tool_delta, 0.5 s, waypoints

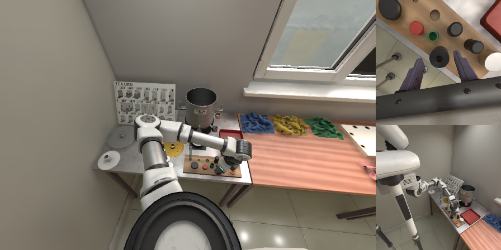R 168 661 306, -17 97 17, 71 0 71, 54. Base. Camera 744, 0 74 67, 100 0 0

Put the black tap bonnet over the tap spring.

R496500518500500500500
